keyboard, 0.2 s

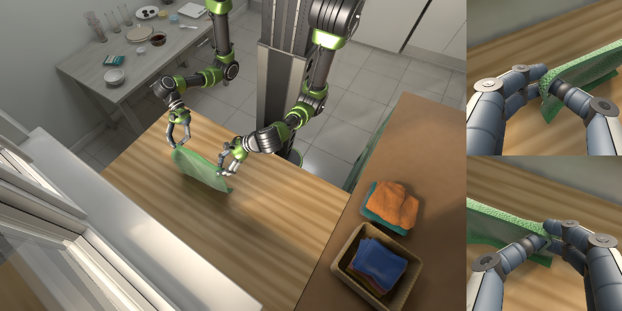R -285 804 560, -17 63 -75, -99 -11 13, 0, tips 0 -5 143, 12 7 145, -12 7 145. L -104 807 435, -66 63 -41, -45 11 88, 0, tips 0 7 143, 12 -5 145, -12 -6 145. Base. Camera 1833, -6 85 53, 100 7 0

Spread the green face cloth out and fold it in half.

R> a5 f7 s8 i1 L> a5 f7 s8
